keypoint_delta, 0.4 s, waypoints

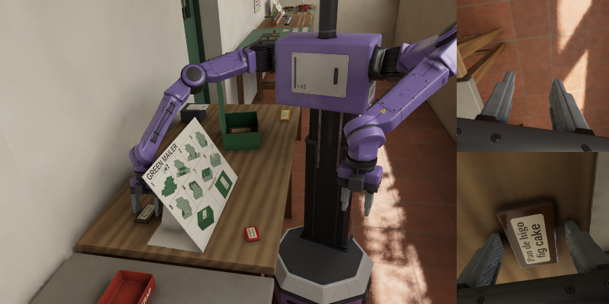R -354 764 1004, -7 97 -23, 95 0 -30, 78. L 283 589 730, 0 100 0, 86 0 -51, 45. Base. Camera 781, -4 48 88, 100 8 0

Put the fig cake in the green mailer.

R500500500529500490470501509 L501500502499499496499500496 B501500500
